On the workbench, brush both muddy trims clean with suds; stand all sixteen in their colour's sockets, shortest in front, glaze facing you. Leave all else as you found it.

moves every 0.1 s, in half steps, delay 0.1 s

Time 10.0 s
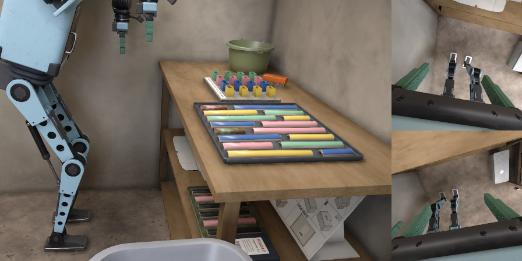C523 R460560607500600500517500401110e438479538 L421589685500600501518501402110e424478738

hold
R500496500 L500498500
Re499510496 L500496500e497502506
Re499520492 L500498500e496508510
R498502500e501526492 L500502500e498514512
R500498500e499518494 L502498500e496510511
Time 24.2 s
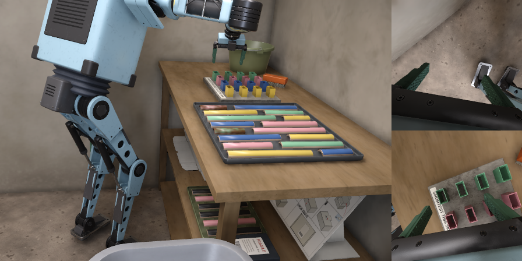C523 R540588662496594534600501509110e544527565 L364728704500600500583500444110e351597711

B504500507
hold
hold
hold
hold
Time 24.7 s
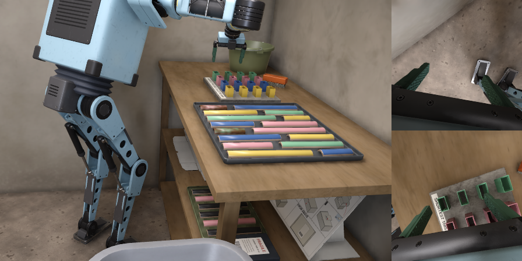C523 R540588664496594534599501511110e545527568 L364728704500600500583500445110e351597711

hold
R524496508501524498460
R551492515501552498500
R576490521501572498500
R593492526502586497500
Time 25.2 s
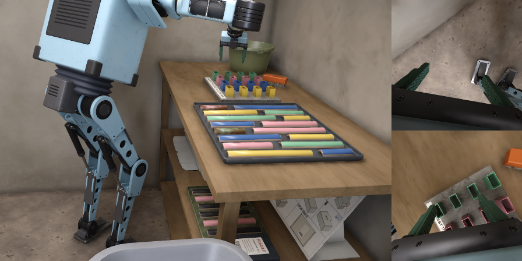C523 R550587667508594534597500477073e546529570 L364728704500600500583500445110e351597711

R597496526502592494500
R598496525502592494500
R595498522502592497500
R593502521502594497500e515536578
R592504520502592494500
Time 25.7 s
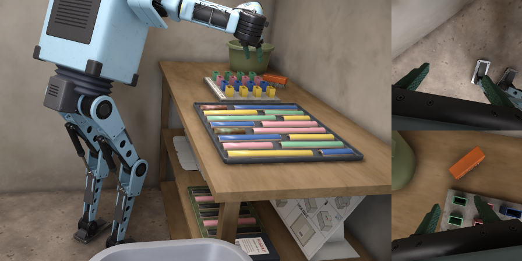C523 R577586674535592515544498410070e551540588 L364728704500600500583500445110e351597711

R589506521502592494500
R585510520502588497500
R577514519502582497500
R560518517501572496500
R538522513500556497500
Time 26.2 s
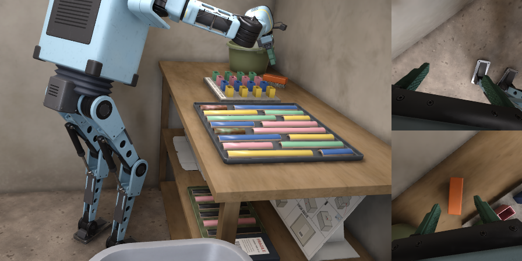C523 R598590679539591485466499406070e550547614 L364728704500600500583500445110e351597711

R518516506500532497500
hold
hold
hold
R502502501500500500500
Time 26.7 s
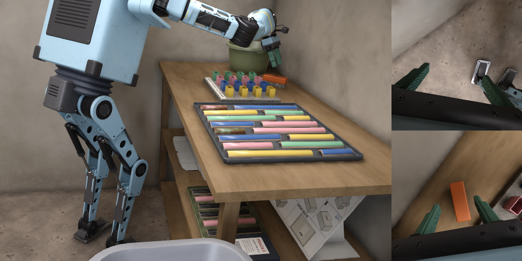C523 R600591680537591480453500412070e549548619 L364728704500600500583500445110e351597711

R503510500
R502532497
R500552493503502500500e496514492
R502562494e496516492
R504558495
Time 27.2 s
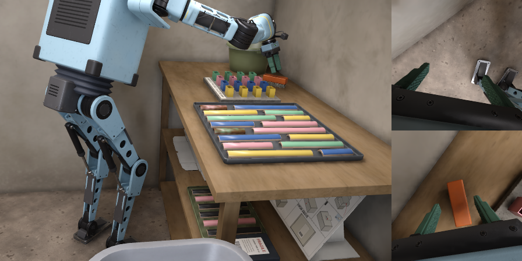C523 R601601679537591481452501412070e549550618 L364728704500600500583500445110e351597711

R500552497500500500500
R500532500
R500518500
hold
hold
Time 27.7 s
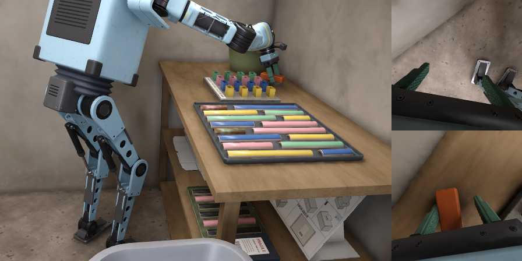C523 R601609678537591481452501412070e547554619 L364728704500600500583500445110e351597711

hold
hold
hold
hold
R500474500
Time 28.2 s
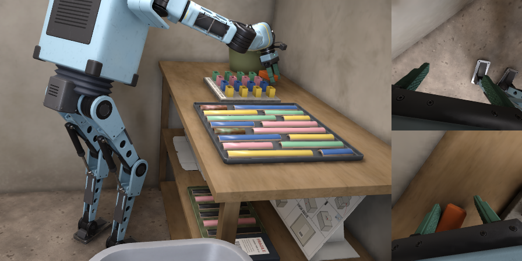C523 R601609678537591481452501412070e547554619 L364728704500600500583500445110e351597711

R500448500
R500440500
R498450499
R500470500
hold
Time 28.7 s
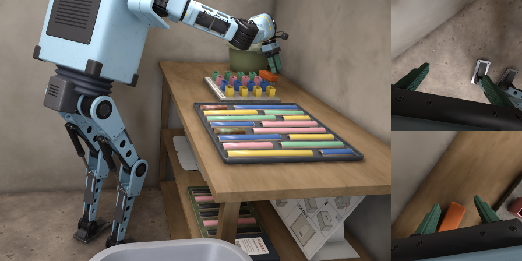C523 R601597678538591481452501412070e549549618 L364728704500600500583500445110e351597711

hold
hold
R489510522500530500500
R478522541499560502500
R477524545499560502500
R481520536497548500500
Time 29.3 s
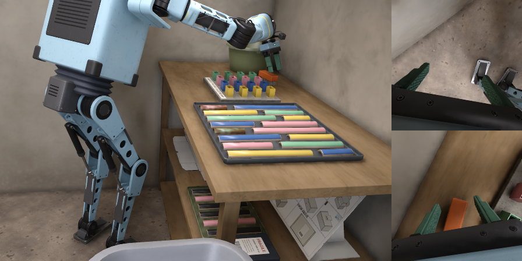C523 R598600684530591471430500429070e545550633 L364728704500600500583500445110e351597711

R484518528500542500500
R483526530497542500500
R487542525493532500500
R503504502497500500500
R501502498497502500500
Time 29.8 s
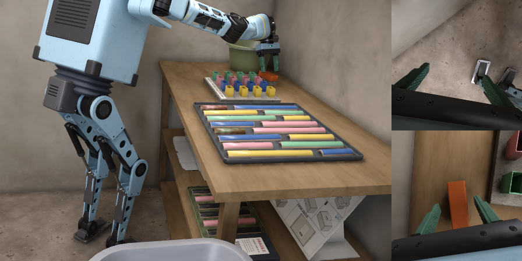C523 R596602690520593469414502449070e541548642 L364728704500600500583500445110e351597711

R502500497
R500500497
hold
hold
R500490497500482507500
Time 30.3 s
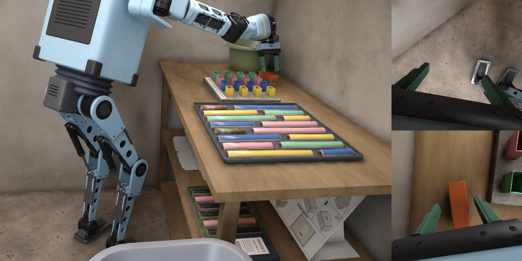C523 R596602690519593469413501450070e541548643 L364728704500600500583500445110e351597711

R498472493504460518500
R497466490507440525500
R497474490508428526500
R498482493508418526500
R498486493508410526500
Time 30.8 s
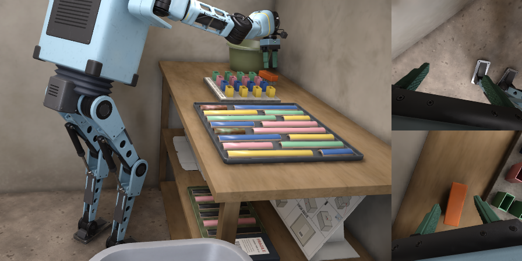C523 R595595688513597482449491415070e546547632 L364728704500600500583500445110e351597711

R498490496509402521500e514490463
R497490498511396518500e513488465
R498492499514392515500e511492468
R497496500515390513500e508496471
R498498503517390507500
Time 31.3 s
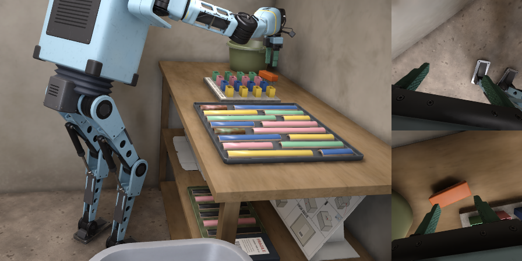C523 R594593687503600499543498410070e549545623 L364728704500600500583500445110e351597711

R499496504519392504500
R501498506520396500500
R500500507522400497500
R500504507524408495500
R501506508523416492500
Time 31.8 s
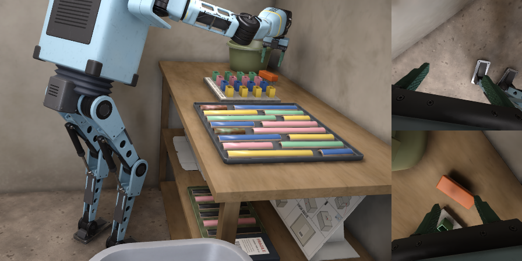C523 R594593689493598516599509488070e550546618 L364728704500600500583500445110e351597711

R501506508518426489500
R501508508511436488500
R501508506504460491500
R500504503501484496500
hold
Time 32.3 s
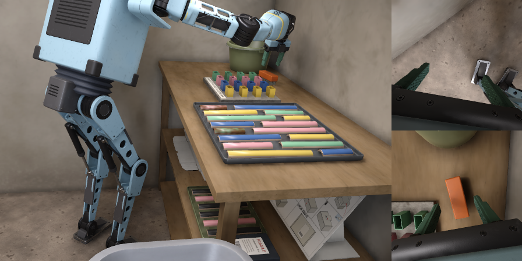C523 R594595691489597523591500542070e550546619 L364728704500600500583500445110e351597711

hold
hold
hold
hold
R500500497
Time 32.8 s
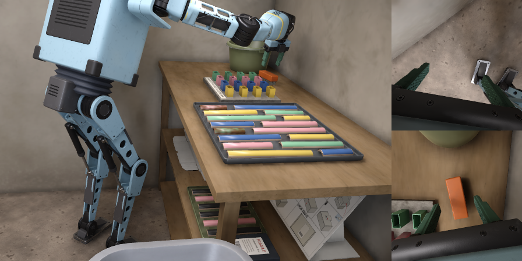C523 R594595690489597522591500542070e550546619 L364728704500600500583500445110e351597711

hold
hold
hold
R499534504502502501500
R497568508e492520504
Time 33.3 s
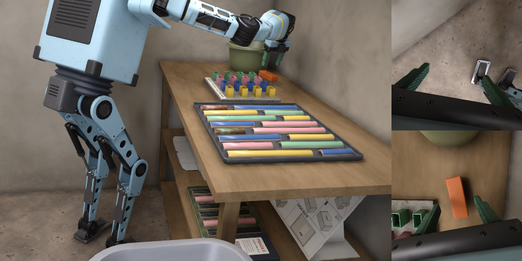C523 R594595690490597523591500542070e550547619 L364728704500600500583500445110e351597711

R497574508503502500500
R500556503
R500532500500500500500
R500510500
hold
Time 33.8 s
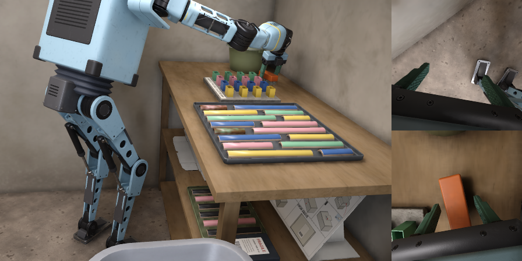C523 R594610691489596524591500541070e548551620 L364728704500600500583500445110e351597711

hold
R500500500500500500460
R500500500500500500460
R500500500500500500460
R500498500500500500460
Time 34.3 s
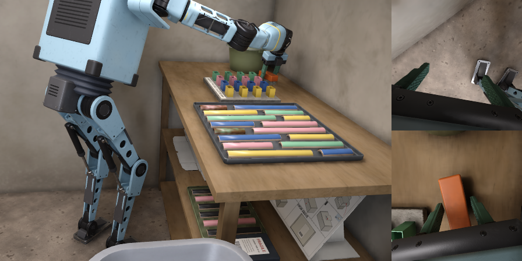C523 R594610691489597524591500542042e548551620 L364728704500600500583500445110e351597711

R500500500500500500490
R500500500500500500490
R500500500500500500490
hold
R500494500
R501470496
R502438494500502500500
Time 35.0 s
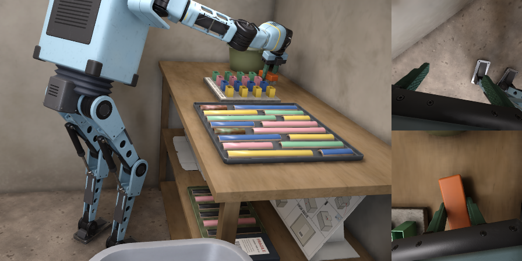C523 R594607691489597524591500541039e548551619 L364728704500600500583500445110e351597711

R500408493503512500500
R498390496504524501500
R492386511504534501500
R484390533504542501500
R475400554506546502500
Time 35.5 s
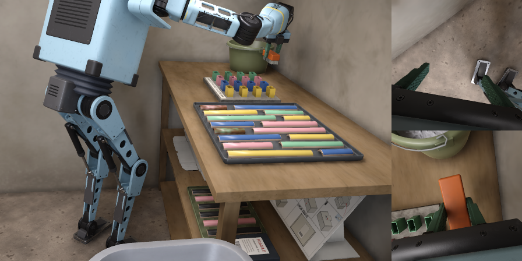C523 R592579693497596529599498517039e552543614 L364728704500600500583500445110e351597711

R470414572506548502500e499470542
R465430586506550502500
R463442594506552502500
R463462602504550501500
R462476606506548499500 L500500500
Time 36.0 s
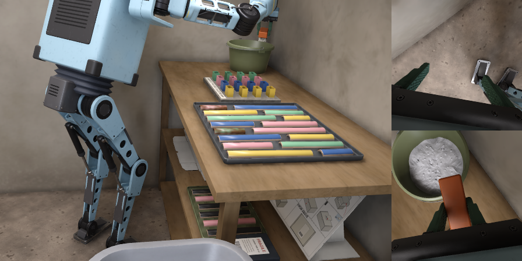C523 R583560717511594533595499470039e549536632 L364728704500600500583500445110e351597711

R461498608506546499500
R466518601506542499500
R477528579506532499500
R487528552504520501500
R495518524503510500500
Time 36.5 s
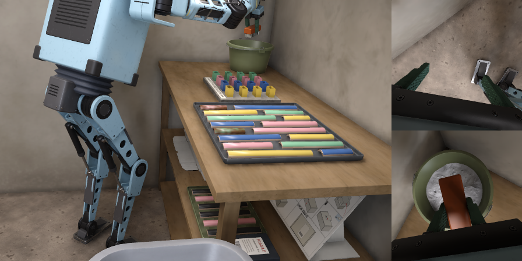C523 R575564741523592531580501440039e539535653 L364728704500600500583500445110e351597711

R498506506
R500502500500500500500
hold
hold
R498532503
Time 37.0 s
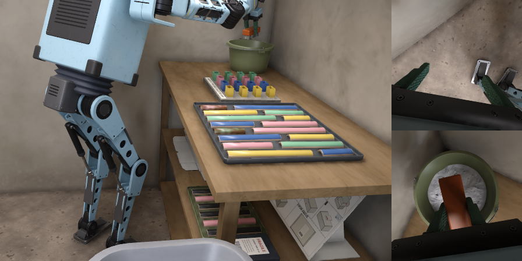C523 R575565742523592531579501439039e538535653 L364728704500600500583500445110e351597711

R495570506
R498596506
R500598503
R500596500e494540491
R500584500
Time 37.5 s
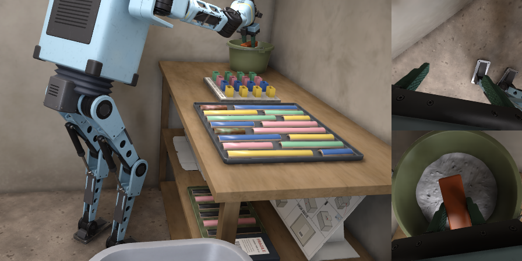C523 R574589743523592531579501439039e536546652 L364728704500600500583500445110e351597711

R496550502
R492514507
R502500497
R514500488
R509500491
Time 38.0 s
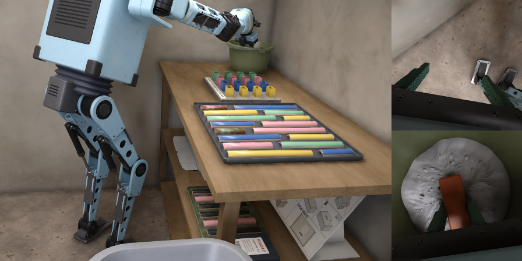C523 R574595742523592532579501439039e535549652 L364728704500600500583500445110e351597711

R496500502
R494500505
hold
hold
hold
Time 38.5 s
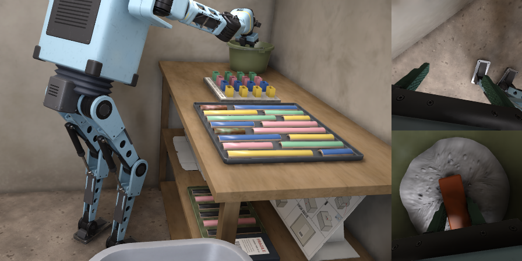C523 R574595743523592532579501439039e535549652 L364728704500600500583500445110e351597711

R499462502
R499422502
R499388502502500501500
R500380500
R500392500
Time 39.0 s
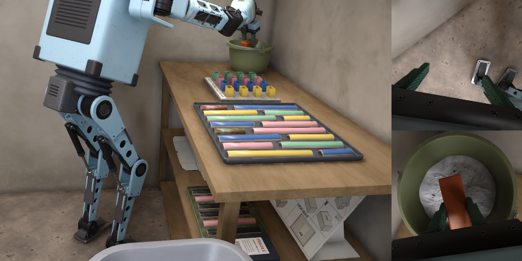C523 R574574743523592532579502439039e537540653 L364728704500600500583500445110e351597711

R497422500
R499458502
hold
hold
R500500500
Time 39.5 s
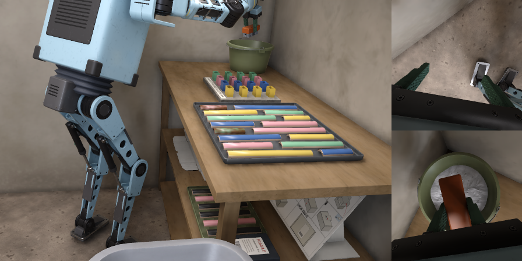C523 R574563743523592532579502439039e537534655 L364728704500600500583500445110e351597711

hold
B497502500
B490509501
B482517502
B475523503
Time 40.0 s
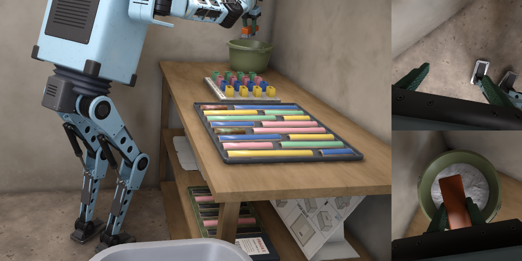C523 R569564742522592532579502439039e532534654 L359728702500600500583500445110e345597710

B473525503
B477522503
B485515502
hold
hold
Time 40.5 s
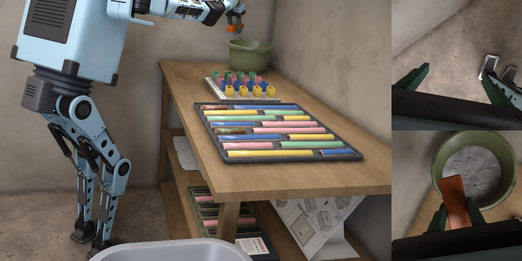C523 R553562740523592532580501440039e518534652 L344728699500600500584500446110e331597706

hold
hold
hold
hold
hold
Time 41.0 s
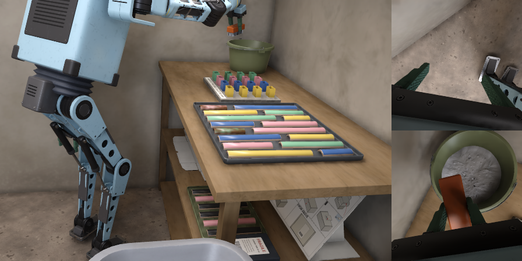C523 R554563740522592532580502440039e519534652 L345728699500600500584500446110e331597706

R501500496
R500498467500494500500
R498496436497488500500
R498500403497484500500
R495506384497482500500
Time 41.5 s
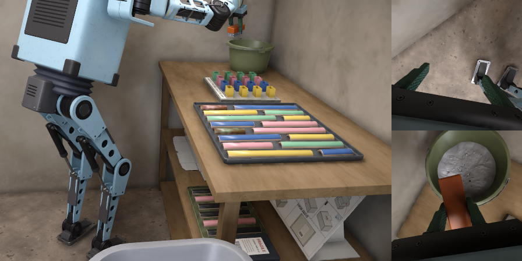C523 R554562728520592533584501446039e525540639 L345728699500600500584500446110e331597706

R492510374496482502500
R489510374496482502500
R489512374496482499500e524508371
R489514374496482499500e515496366
R489514374496482502500
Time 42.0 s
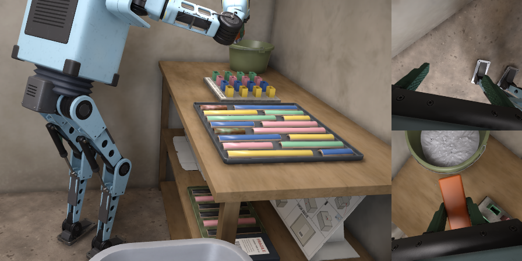C523 R551566694515593533592499461039e533545604 L345728699500600500584500446110e331597706

R489516374496482502500
R489518374496482502500
R490516377497482500500
R490514383497484500500
R490514390496484499500
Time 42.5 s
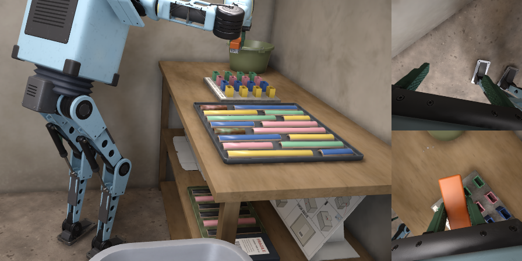C523 R549571660509594533597499476039e528528567 L345728699500600500584500446110e331597706

R490516390496484499500e442364411
R490518383496484502500e429378422
R492520377499484502500
R492522377497482500500
R491526378496482499500
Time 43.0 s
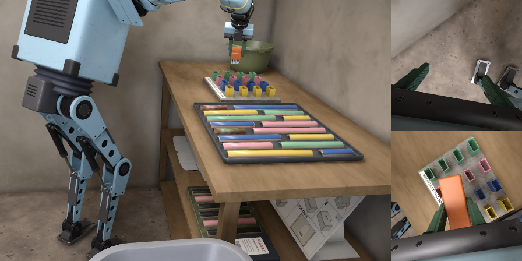C523 R546577627503595531600499492039e509497546 L345728699500600500584500446110e331597706

R491528378496484499500
R491530378497484500500
R491532378497482500500
R492538381494482501500
R492546387494482501500
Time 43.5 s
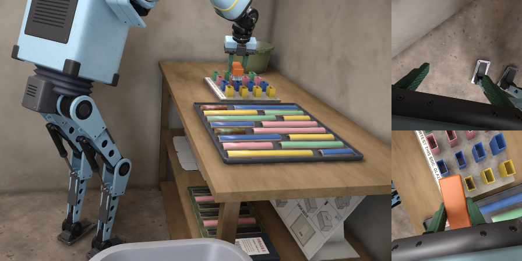C523 R544586594498596528600500508039e493493536 L345728699500600500584500446110e331597706

R494548411496484499500
R496546442497488500500
R499532472497492500500
R500512490
hold
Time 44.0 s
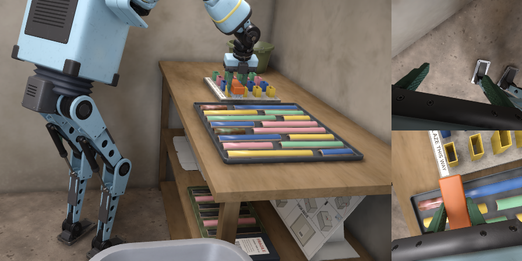C523 R543595580495596526598500518039e491496533 L345728699500600500584500446110e331597706

hold
hold
hold
hold
R500500503
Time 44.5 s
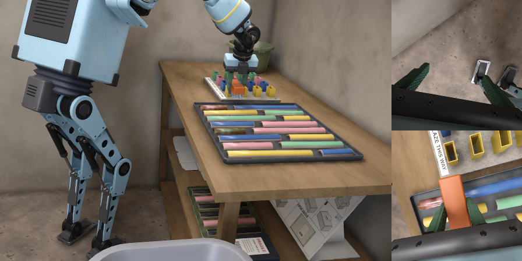C523 R543595580495597526598500518039e491496533 L345728699500600500584500446110e331597706

hold
R500498503
hold
R500500500
R492506497
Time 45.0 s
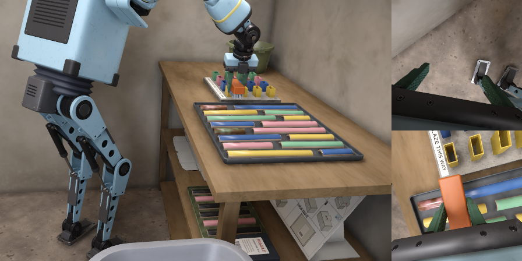C523 R543595580495597526598500518039e491496533 L345728699500600500584500446110e331597706

R468524493502498501500
R453540490
R462548491500498503500
R470544493
R454526491
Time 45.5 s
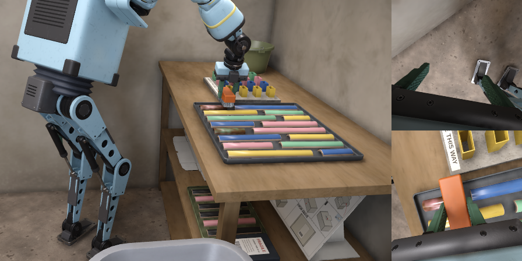C523 R533605578493596526598502520039e491498532 L345728699500600500584500446110e331597706

R430506487
R415504484
R437504488
R500504500499500502500
R556504509
